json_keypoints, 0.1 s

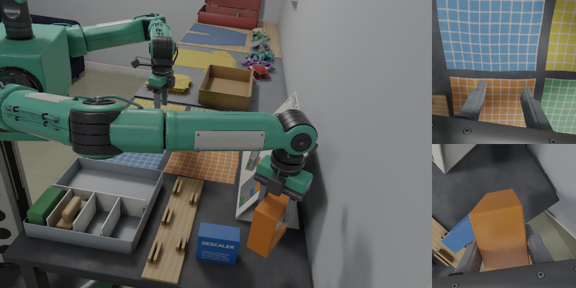R 717 -566 1000, 0 -1 -100, 72 -69 1, 53. L 475 3 976, 0 1 -100, 43 90 0, 49. Base. Camera 442 -1094 1523, 19 82 -53, 98 -16 11
{"right": {"points": [717.0, -565.3, 1120.0, 691.1, -541.1, 999.7, 743.7, -591.7, 1000.3]}, "left": {"points": [475.0, 2.4, 1095.6, 489.7, 34.0, 975.7, 460.0, -27.9, 975.4]}, "base": [0.0, 0.0, 0.000]}

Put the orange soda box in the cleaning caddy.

{"right": {"points": [686.7, -555.1, 1122.5, 660.7, -532.8, 1002.3, 713.4, -579.3, 1002.8]}, "left": {"points": [474.1, 2.3, 1096.0, 488.9, 33.9, 976.2, 459.3, -28.0, 975.9]}, "base": [0.0, 0.1, 0.000]}
